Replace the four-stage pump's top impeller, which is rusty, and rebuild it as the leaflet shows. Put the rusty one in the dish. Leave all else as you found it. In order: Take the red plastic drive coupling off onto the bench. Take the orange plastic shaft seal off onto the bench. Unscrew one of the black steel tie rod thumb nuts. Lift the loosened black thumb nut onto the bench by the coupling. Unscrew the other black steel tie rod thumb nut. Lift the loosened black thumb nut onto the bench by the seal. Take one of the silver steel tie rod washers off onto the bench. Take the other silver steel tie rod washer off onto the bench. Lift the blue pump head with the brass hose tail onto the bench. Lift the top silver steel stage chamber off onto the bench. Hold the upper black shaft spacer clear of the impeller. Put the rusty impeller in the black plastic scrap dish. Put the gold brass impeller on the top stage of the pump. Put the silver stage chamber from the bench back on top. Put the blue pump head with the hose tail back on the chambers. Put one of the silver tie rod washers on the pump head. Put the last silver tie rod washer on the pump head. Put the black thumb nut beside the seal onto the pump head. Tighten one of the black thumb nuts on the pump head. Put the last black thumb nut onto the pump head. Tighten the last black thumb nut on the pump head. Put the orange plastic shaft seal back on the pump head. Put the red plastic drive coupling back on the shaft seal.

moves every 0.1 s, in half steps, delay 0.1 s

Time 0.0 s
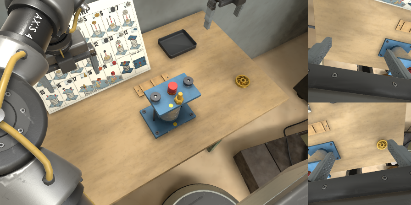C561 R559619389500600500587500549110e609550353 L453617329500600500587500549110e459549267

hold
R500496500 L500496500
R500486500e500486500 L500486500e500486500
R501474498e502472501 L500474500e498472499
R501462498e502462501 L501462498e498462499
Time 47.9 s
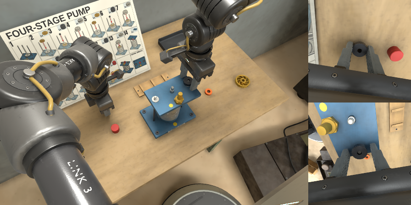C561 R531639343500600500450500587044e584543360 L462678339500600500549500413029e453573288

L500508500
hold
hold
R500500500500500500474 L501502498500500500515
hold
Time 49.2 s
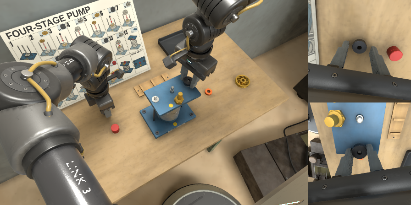C561 R531639343500600500425500566029e584542360 L463675339500600500550500413044e452573288

R500500500500392500500 L500412451
R500500500502390501500 L500408440e456424448
R501500498502390501500 L499410434
R501500498500390500500e492478487 L500410430
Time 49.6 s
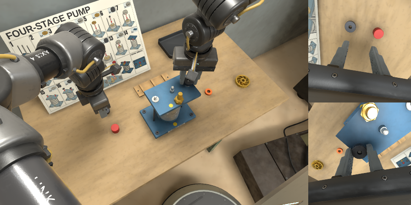C561 R531639343500600500400500492029e583538358 L462657328500600501550501413044e443560279

R501500498500390500500 L500412430
R501500498500390500500 L501418431
R501500498500390500500e493478485 L501426435
R501500498500390500500 L500434444
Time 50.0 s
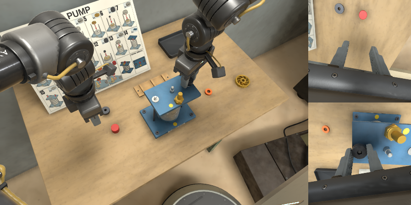C561 R531639343500600500438500422029e581534355 L462639313500600501550501413044e435546266

R501500498500390500500 L500448454
R503500499500390500500e501496498 L501462467
R503500499500390500500 L502476479
R502500501500390500500e502504504
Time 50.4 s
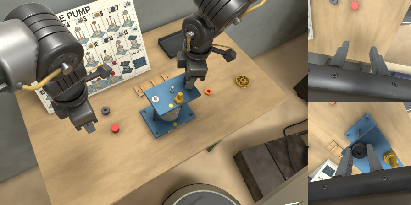C561 R531639343500600500515500401029e580530353 L462628305500600501550501413044e432539256

R502500501500392500500 L501498498
R502500501500390500500e500498500
R502500501500390500500e502502501
R502500501500390500500
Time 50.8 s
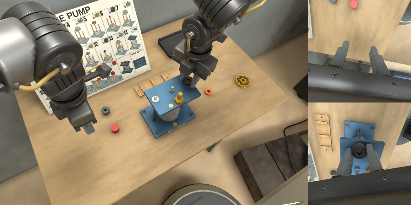C561 R531639343500600500582500442029e580530353 L462628304500600500550500413044e432538255

R502500501500390500500
R502500501500390500500
R502500501500414500500
R502500501500458500500
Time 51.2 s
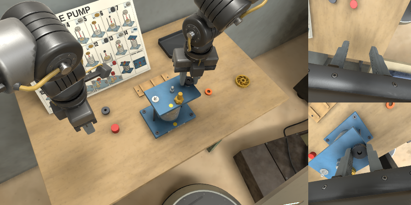C561 R531639343500600500597500523029e579528351 L462628304500600500550500413044e432538255

hold
hold
R499500502500500500515
R499500502500500500508
hold
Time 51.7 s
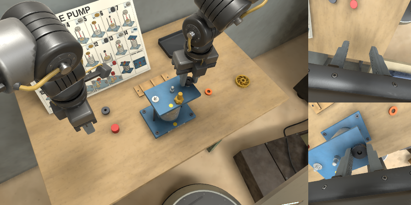C561 R531639343500600500596500528032e579527350 L462628304500600500550500413044e432538255

R500500500 L500500500
R501500498500508500500
R501500498500544500500
R500500500500582500500
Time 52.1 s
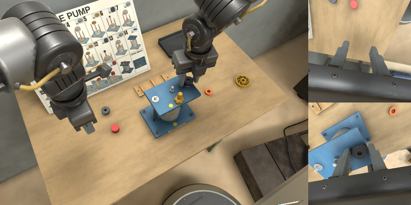C561 R531639343500600500597500522037e579528351 L462628304500600500550500413044e432538255

R500500500500600500500e508514513
R502500501500604500500
R500500500500604500500
R498498499500604500500
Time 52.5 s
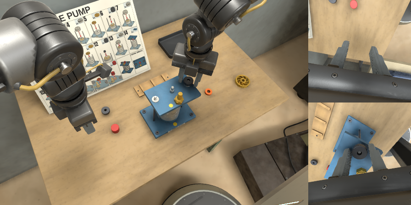C561 R531639343500600500587500451037e581532354 L462628304500600500550500413044e432538255

R500500500500604500500
R500500500500602500500e505514511
R501500498500604500500
R501500498500604500500
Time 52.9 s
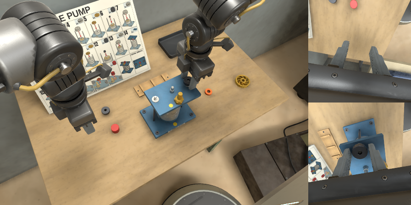C561 R531638343500600500538500407037e582535356 L462628304500600500550500413044e432538255

R500500500500604500500
R500500500500604500500
R500500500500604500500e503516507
R500500500500604500500
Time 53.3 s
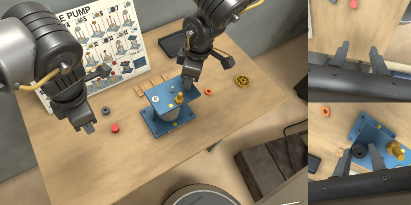C561 R531638343500600500462500407037e584539359 L462628304500600500550500413044e432538255

R500500500500604500500
R500500500500604500500
R500500500500604500500e499516504
R500500500500604500500
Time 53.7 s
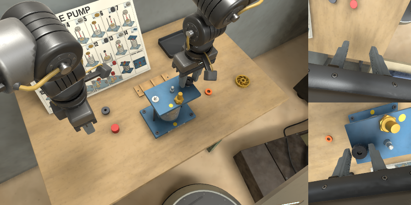C561 R531639343500600500408499461037e585544361 L462628304500600500550500413044e432538255

R501500498500604500500
R499500497500604500500e498502499
R500500500498606499500e496492495
R500500500498604499500
